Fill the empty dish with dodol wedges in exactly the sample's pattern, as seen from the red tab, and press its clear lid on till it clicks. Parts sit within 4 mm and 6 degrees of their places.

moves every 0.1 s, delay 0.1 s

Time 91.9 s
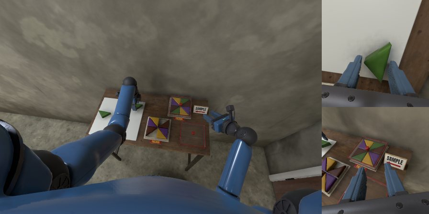C557 R564665345465558574590500543038e552650231 L458705383500600500514500599053e453636304

hold
L500499499500500500497
hold
L500500500500500500497
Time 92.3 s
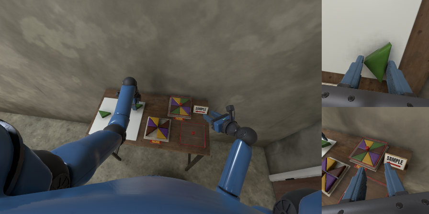C557 R564665345465558574590500543038e552650231 L457704383500600500514500599047e453636304

hold
L500500500500500500497
hold
hold
L500495499
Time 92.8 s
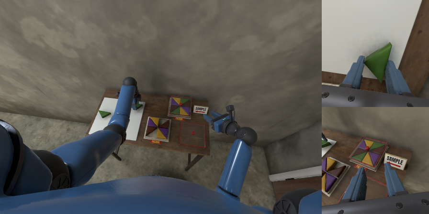C557 R564665345465558574590500543038e552650231 L458705383500600500514500599044e453636304

L500488499
L503482496500498500500
L507479489500495500500
L513483479500490500500
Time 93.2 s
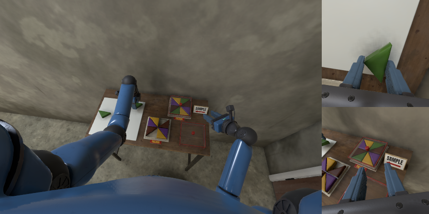C557 R564665345465558574590500543038e552650231 L458700382500600500513500599043e453637302

L519490470500486499500
L523495465500485499500
L523497463500484500500
L523498463500484500500
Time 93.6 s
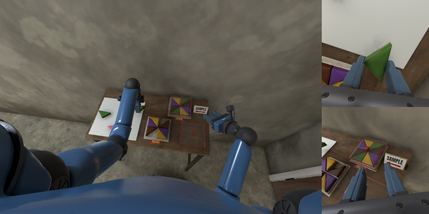C557 R564665345465558574590500543038e552650231 L466695370501600500494500600043e454643291

L523499464500484500500
L523500464499484500500
L523500464499484500500
L523501464500483499500
